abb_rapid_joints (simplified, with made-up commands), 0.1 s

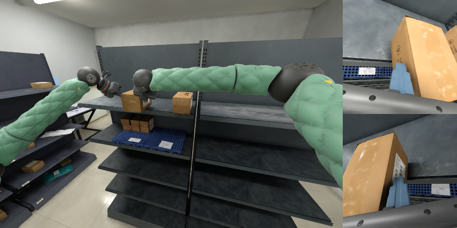R joints 112 4 -91 97 -120 69 93, 759 336 1459, 73 35 -59, 27 -94 -23, 0. L joints 54 70 -20 113 -97 76 26, 754 471 1460, 71 -34 -62, -25 -94 24, 0. Torso joints 838. Camera 156 32 1634, 90 22 -38, 24 -97 0
T_ROB_R: MoveAbsJ [112.3,4.3,-91.2,96.5,-120.5,69.4,93.4], v10, fine, tool0;
T_ROB_R: g_MoveTo 0.0;
T_ROB_L: MoveAbsJ [53.9,69.7,-20.3,113.5,-96.8,75.6,26.4], v10, fine, tool0;
T_ROB_L: g_MoveTo 0.0;
Set_torso [837.6];

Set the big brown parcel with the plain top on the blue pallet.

T_ROB_R: MoveAbsJ [113.3,4.5,-90.1,102.4,-120.7,71.7,97.9], v400, fine, tool0;
T_ROB_L: MoveAbsJ [48.0,75.9,-16.1,119.6,-91.9,71.5,28.8], v300, fine, tool0;
T_ROB_L: g_MoveTo 0.4;
